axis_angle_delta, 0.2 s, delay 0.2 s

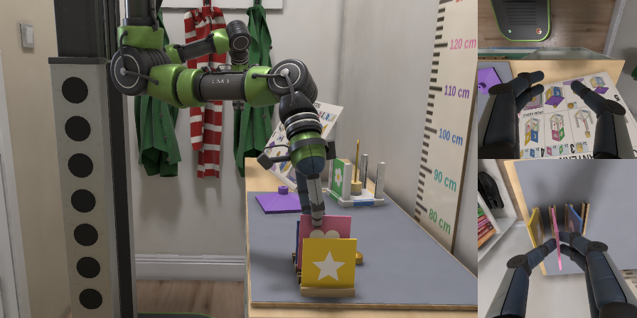R 409 -437 134, 18 2 -98, -2 100 2, 0, tips 0 -8 145, 12 8 147, -12 8 147. L 272 303 253, 1 0 -100, 9 100 0, 41, tips 0 30 145, 12 -28 147, -12 -28 146. Base. Camera 277 -1116 395, 0 97 -23, 100 1 1

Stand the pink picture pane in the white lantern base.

right position: 1.8 2.8 9.4; rotation: 0.10 -0.01 0.99 5.4; thumb: 0.0 2.4 -1.5; index: 0.0 -2.0 -1.0; middle: 0.0 -2.0 -1.1
left position: 0.0 0.0 0.0; gripper: 4.1; thumb: 0.0 -0.1 0.0; index: 0.0 0.0 0.0; middle: 0.0 0.0 0.0
base: 0.0 0.0 0.0
